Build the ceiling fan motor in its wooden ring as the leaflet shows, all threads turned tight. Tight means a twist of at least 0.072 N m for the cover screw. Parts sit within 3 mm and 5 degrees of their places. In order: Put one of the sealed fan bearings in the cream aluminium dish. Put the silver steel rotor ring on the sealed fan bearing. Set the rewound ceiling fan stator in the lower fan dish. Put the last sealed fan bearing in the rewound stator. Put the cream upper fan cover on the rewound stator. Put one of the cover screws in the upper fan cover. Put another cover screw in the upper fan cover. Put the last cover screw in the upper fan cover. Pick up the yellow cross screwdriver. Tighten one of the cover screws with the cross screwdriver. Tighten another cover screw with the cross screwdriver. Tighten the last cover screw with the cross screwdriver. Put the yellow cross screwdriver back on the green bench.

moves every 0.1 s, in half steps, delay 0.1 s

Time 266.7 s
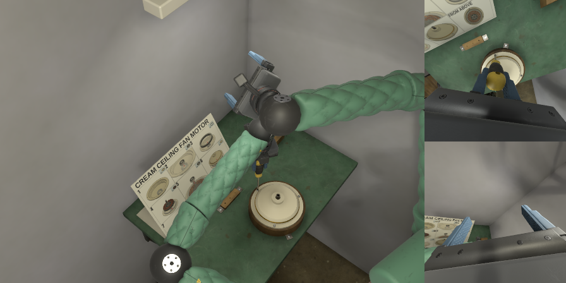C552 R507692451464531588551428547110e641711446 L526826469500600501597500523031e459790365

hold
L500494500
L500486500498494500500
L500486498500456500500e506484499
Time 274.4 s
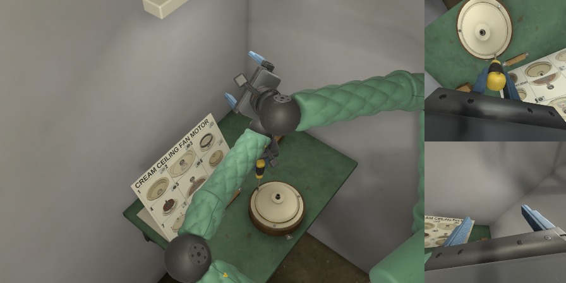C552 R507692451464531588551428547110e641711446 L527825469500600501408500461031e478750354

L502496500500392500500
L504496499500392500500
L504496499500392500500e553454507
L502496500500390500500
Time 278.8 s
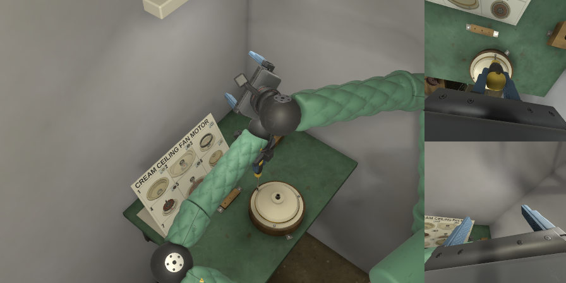C552 R507692451464531588551428546110e641711446 L526825469500600500547500588031e462779362

L504496497502394500500e513468492
L504498497500390500500
L504496497500390500500e518464496
L504496497500390500500
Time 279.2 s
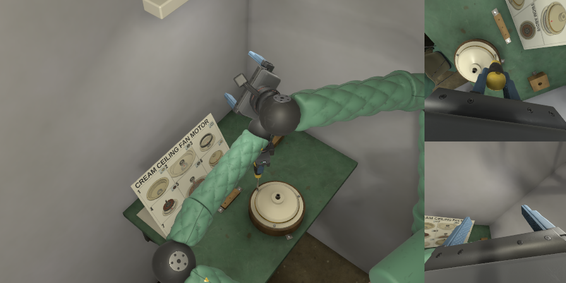C552 R507692451464531588551428547110e641711446 L526825469500600500468500595031e465771359

L504496499502392500500e522460495
L504496499500392500500
L504496499500390500500e526458497
L504498499500390500500
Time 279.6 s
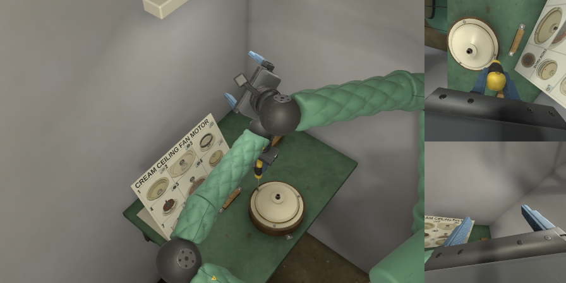C552 R507692451464531588551428547110e641711446 L527825469500600500409500541031e471760356

L504496499500392500500e532456498
L502496500500392500500
L502494500500392502500
L504496499500392502500e541454503
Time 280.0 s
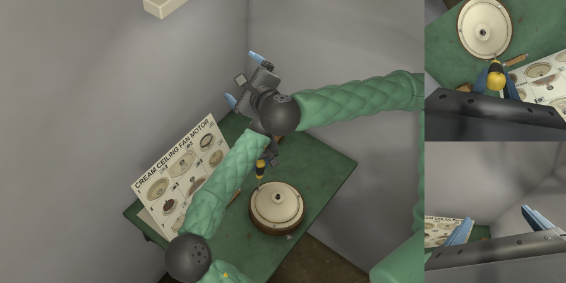C552 R507692451464531588551428547110e641711446 L527825469500600500408500460031e478749354

L504496501502392500500
L502496500502390500500e549452504
L502498500500394500500
L502496500500390500500
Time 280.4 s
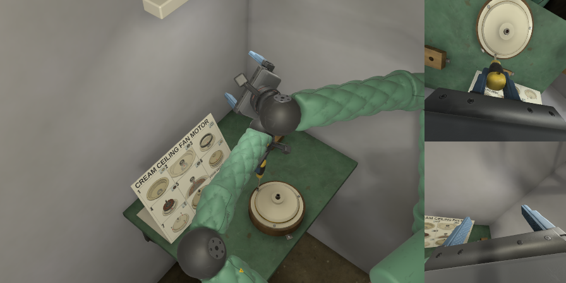C552 R507692451464531588551428547110e641711446 L527825469500600500466500406031e489737353

L502496500500392500500e562456510
L500496500500398500500
L502504500500436500500
L502512498500486500500
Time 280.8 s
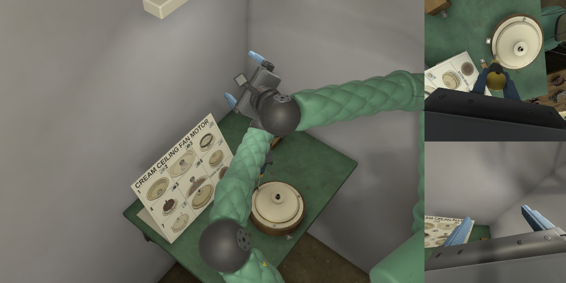C552 R508692452464531588551428547110e641711446 L527825470500600500541500409031e502728353

L500510498500542500500
L502504498500586500500
L502502498500606500500e429562512
L501502496500608498500
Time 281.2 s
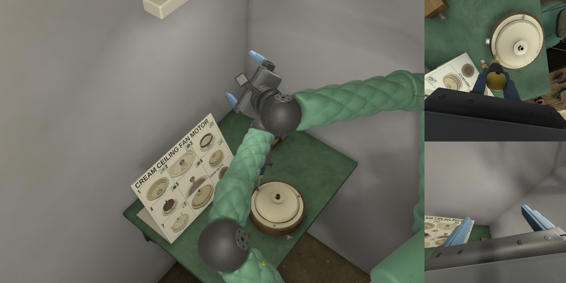C552 R507692452464531588551428547110e640711446 L527827470499600500503500400031e492735353

L501502496500612498500e433568511
L501502496500612498500
L501502496500610500500
L500502498500612498500e446566515
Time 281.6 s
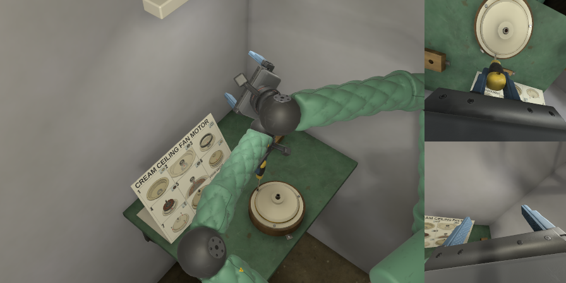C552 R507692452464531588551428547110e641711446 L527827469499600500429499430031e480748354

L500502498498612498500
L502502498500612500500
L501502496500612500500e460566515
L500502498500612500500
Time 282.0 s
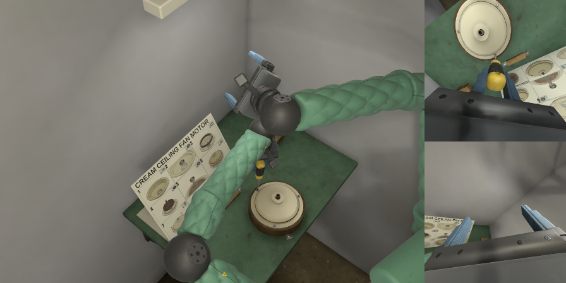C552 R507692452464531588551428547110e641711446 L527827469499600501400499504031e472759356

L500502498498612500500e466562519
L500502498498610500500
L500502498500610500500e474558518
L500502498500610500500
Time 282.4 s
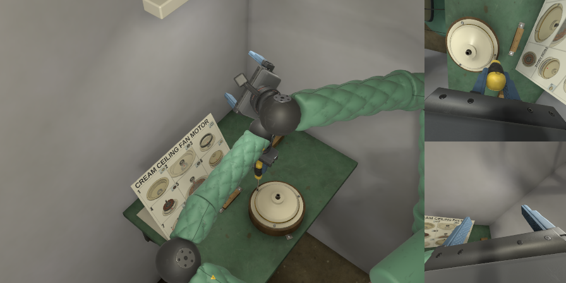C552 R507692451464531588551428547110e641711446 L526827469499600501436499576031e466769358

L500502500498612500500e478556519
L500502500498610500500
L502502500500610500500e482552517
L502502500500610500500
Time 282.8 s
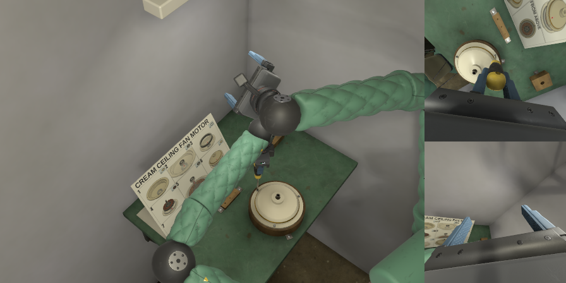C552 R507692451464531588551428547110e641711446 L526827469500600500512500599031e462779361

L502502500500612500500e486550518
L500502500500610500500
L502502500500610500500e488548516
L502502500500604500500
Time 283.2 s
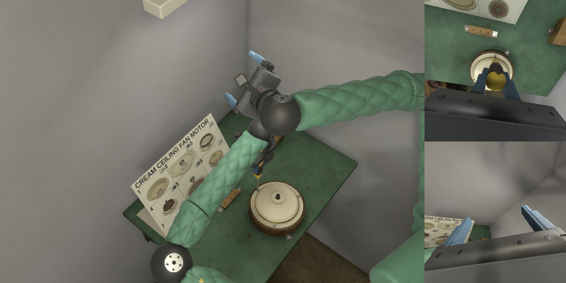C552 R507692451464531588551428547110e641711446 L526827469500600500581500558031e460787364

L502502500500566500500
L502502500500524500500
hold
hold
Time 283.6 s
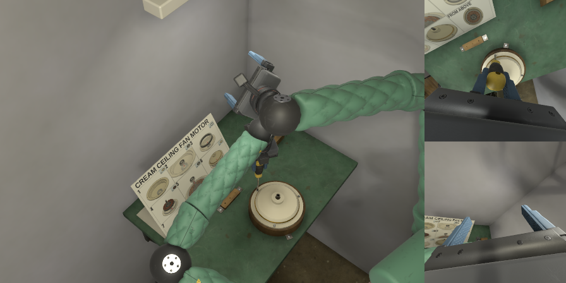C552 R507692451464531588551428547110e641711446 L526827469500600500597500523031e459790365

L502494500
L500486500500492500500
L500486498500454500500e504484497
L501490496500414500500e507472493
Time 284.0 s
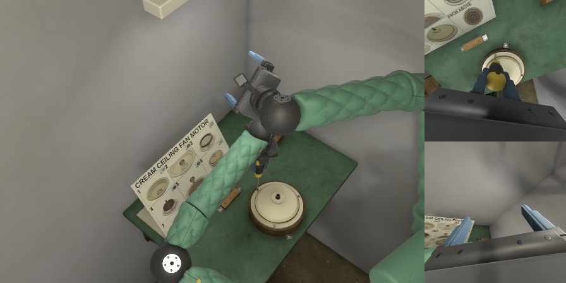C552 R507692452464531588551428547110e641711446 L526826470500600500596500529031e460788364

L503494496500394500500e509468491
L504496497502392500500
L502496500502390500500
L502498500500390500500e511468492
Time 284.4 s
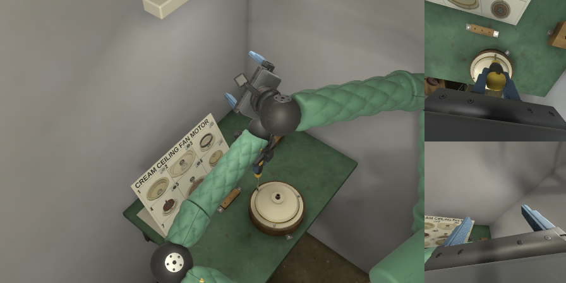C552 R507692451464531588551428546110e641711446 L526825469500600501548500588031e462780362

L502498498500390500500
L504496497500390500500e515462492
L504496497502392500500
L504494497502390500500e519462493
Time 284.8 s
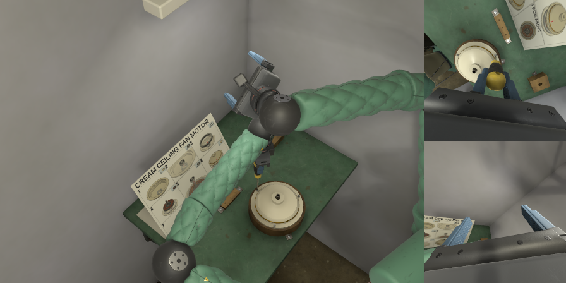C552 R507692451464531588551428547110e641711446 L526826469500600500468500595031e465770359

L504496497500390500500
L504496499500392500500e524460497
L504498499500392500500
L504496499500394500500e528460498
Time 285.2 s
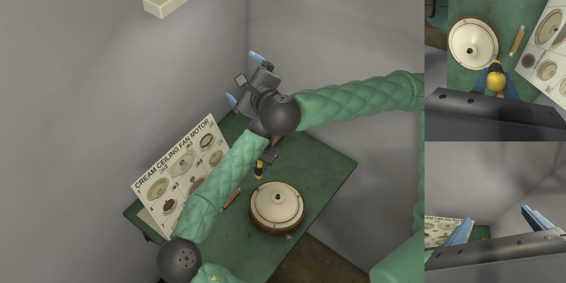C552 R507692451464531588551428547110e641711446 L527825469500600500409500541031e471760356

L504496499500390500500
L502494500502390500500e534456499
L502496500502390500500
L504496499500392500500e541454503
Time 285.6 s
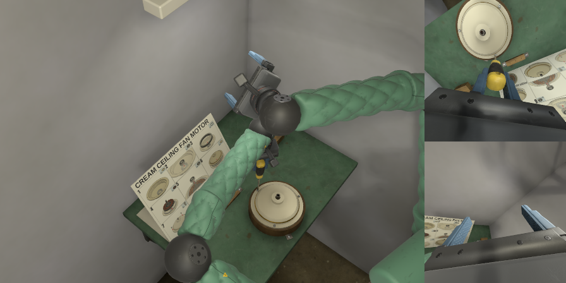C552 R507692451464531588551428547110e641711446 L527825469500600501412500452031e478749354

L504498501500390500500
L502496502500390500500
L502496500500392500500e553454507
L502496500500392500500
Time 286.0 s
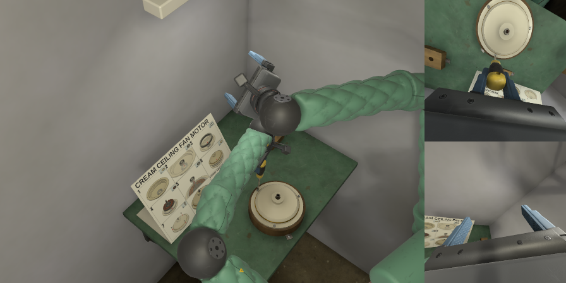C552 R507692451464531588551428547110e641711446 L527826469500600500466500406031e489737353

L502496500500392500500
L500498500500398500500
L502504500500436500500
L502512498500484500500
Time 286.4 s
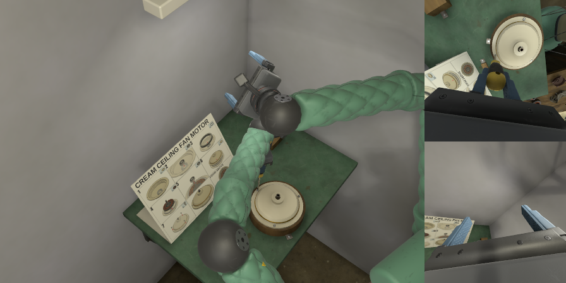C552 R508692451464531588551428547110e641711446 L527826470500600500541500409031e501728353

L500510498500540500500e474526514
L502504498500580500500e445548511
L502502498500598500500
L502502498500602498500
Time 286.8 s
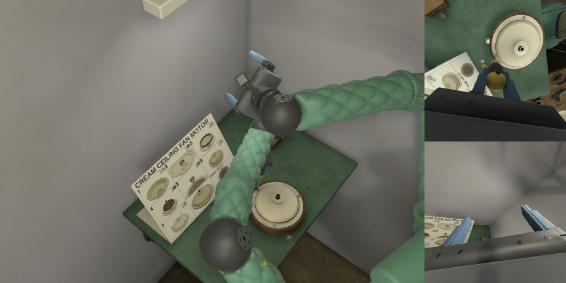C552 R508692452464531588551428547110e640711446 L527827469499600500505500400031e493735354

L501502496500602498500e435562511
L501502496500604498500
L501502496500604498500
L502502498500604498500e449564513
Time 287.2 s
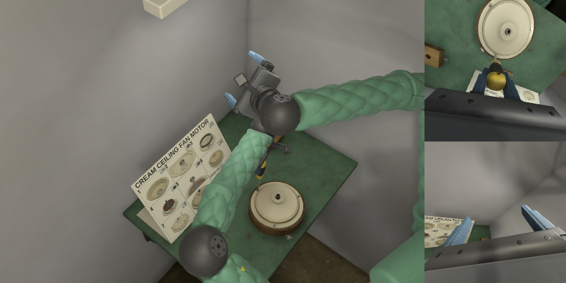C552 R507692451464531588551428547110e641711446 L527827469499600500435499424031e481746354

L500502498500602498500
L502502498500602500500
L501502496500602500500e460560515
L500502498500602500500
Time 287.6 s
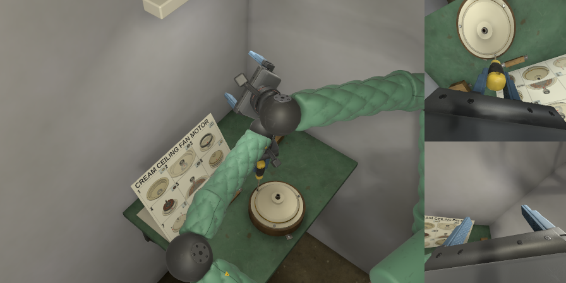C552 R507692451464531588551428547110e641711446 L527827469499600501400499500031e473756356

L500502498498602498500e466558517
L500502498498596500500
L502502498500560500500
L502502498500524500500
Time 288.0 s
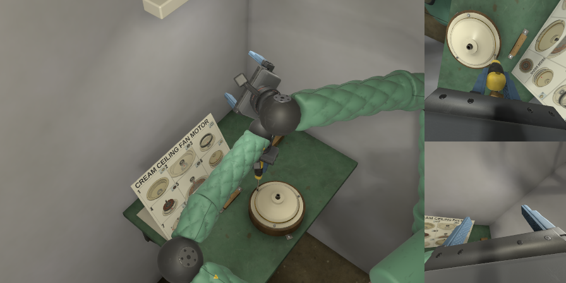C552 R507692452464531588551428547110e641711446 L527827469499600501417499556031e468765357

L502502498
hold
L502502500498506500500
L502502500498544500500
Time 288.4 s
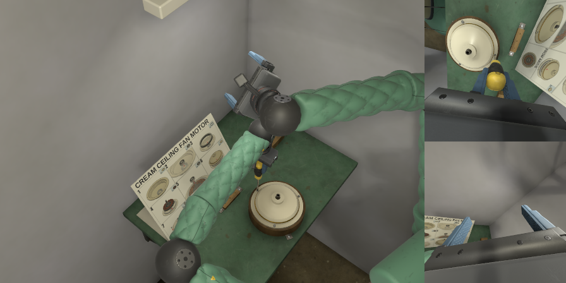C552 R507692451464531588551428547110e641711446 L526827469500600501421499561031e468766358

L502502500498584500500e482542515
L500502498500600500500
L500502498500596500500
L500502498500562500500
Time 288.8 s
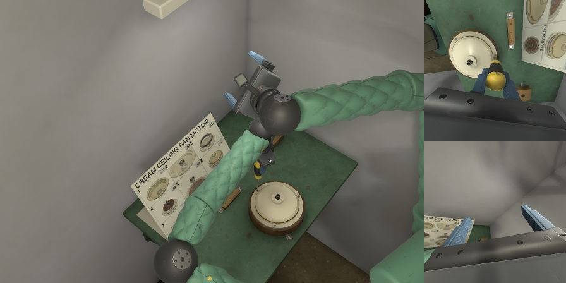C552 R507692452464531588551428547110e641711446 L526827469500600501468499595031e464774360

L500502498500524500500
L502502498
hold
L502502500
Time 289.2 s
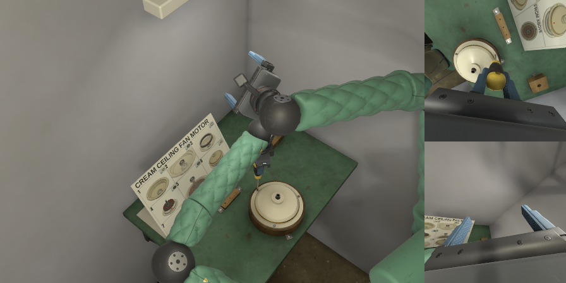C552 R507692451464531588551428547110e641711446 L526827469500600501485499599031e463775360

L502500500498494500500e503500506
L502496500500486500500
L502484500500488500500
L501474504500490498500
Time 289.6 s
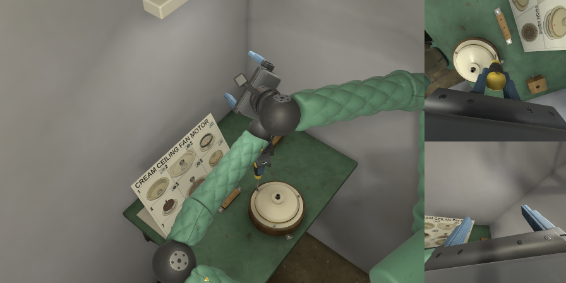C552 R507692452464531588551428547110e641711446 L526827469500600500479500598031e464773360

L497476521503476494500
L491486542506456487500
L489498554508442483500e500514518
L488508560512436482500e500514516
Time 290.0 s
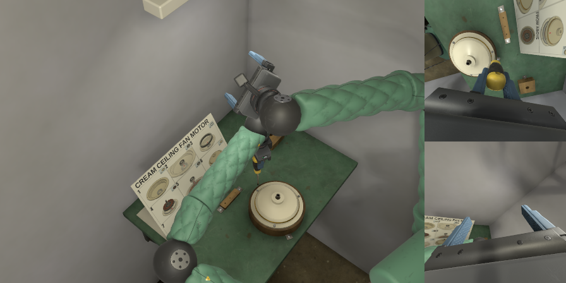C552 R507692451464531588551428546110e641711446 L525823476507600504456500590031e465774361

L486514564514434484500e500514514
L484516565516434486500e500514514
L484518563518434487500e502508512
L482520565521434489500
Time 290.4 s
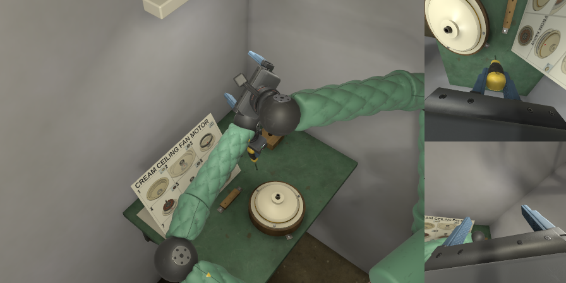C552 R507692451464531588551428547110e641711446 L521828492513597522415500552031e465774363

L480520565521434493500
L478522565524432495500
L478522565524434497500
L478524563522436501500
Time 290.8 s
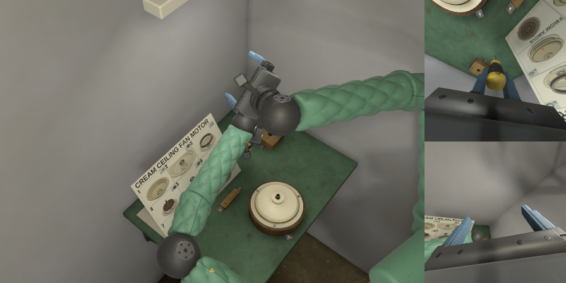C552 R507692451464531588551428547110e641711446 L516833504504592539401500511031e469771366

L474526564523434503500e549468548
L476524560523434507500e560466559
L474526560521432509500e568474572
L473528558520434511500e576484583
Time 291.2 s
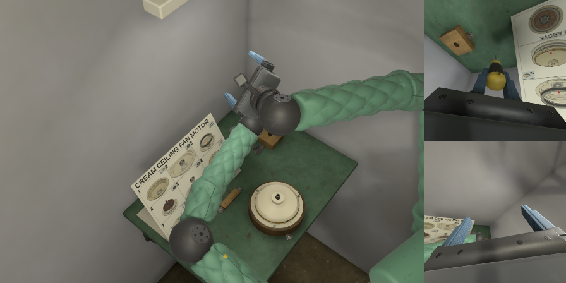C552 R507692451464531588551428547110e641711446 L510839518480585549407500462031e481763377

L473530554518436514500
L476530548516440514500
L484524532512458511500
L492518515505476507500
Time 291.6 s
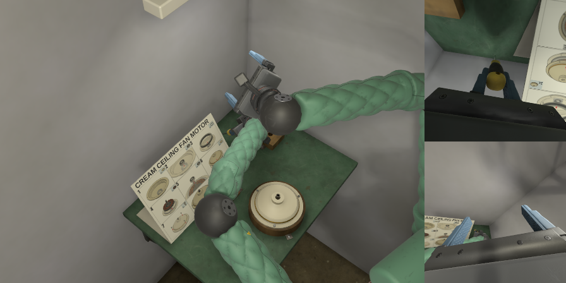C552 R508692452464531588551428547110e641711446 L505846530452576543434501425031e496762392

L496512501503490504500
L505518491
L514526484
L525536478
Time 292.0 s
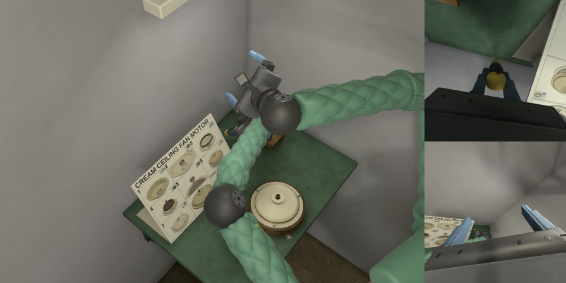C552 R508692452464531588551428547110e641711446 L505851530447574541439500421031e498763395

L531544478e506514517
L531552478
L528556480
L522558483
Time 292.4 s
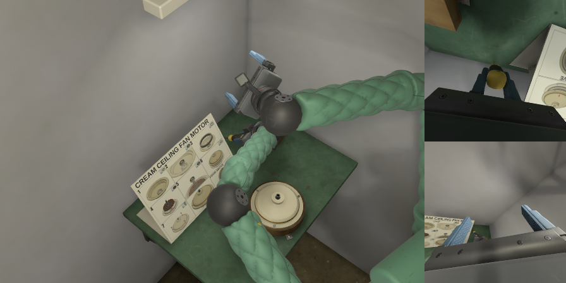C552 R508692452464531588552428547110e641711446 L511860526446573542439500421032e500764397

L516558484497500496500
L514554486
L511546488
L507538491e496530519
